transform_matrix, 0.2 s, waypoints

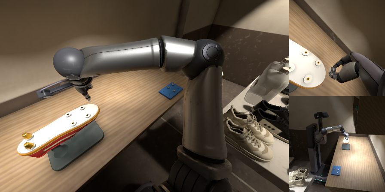R 492 -46 215, 0 0 -100, 100 -7 0, 6, tips 13 26 104, 13 51 105, 6 38 52, -8 36 47. Base. Head -36 44. Camera 117 -50 510, 58 -42 -70, -59 -81 0
matrix: 0.072 0.997 -0.001 0.492 0.997 -0.072 -0.002 -0.046 -0.002 -0.001 -1.000 0.215; gripper: 0.006; thumb: 0.013 0.026 0.104; index: 0.013 0.051 0.105; middle: 0.006 0.038 0.052; ring: -0.008 0.036 0.047
base: 0.000 0.000 0.000
head: -0.630 0.774

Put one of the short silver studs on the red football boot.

matrix: -0.154 0.988 -0.001 0.500 0.988 0.154 -0.002 0.025 -0.002 -0.001 -1.000 0.215; gripper: 0.000; thumb: 0.014 0.038 0.101; index: 0.015 0.040 0.102
head: -0.628 0.775
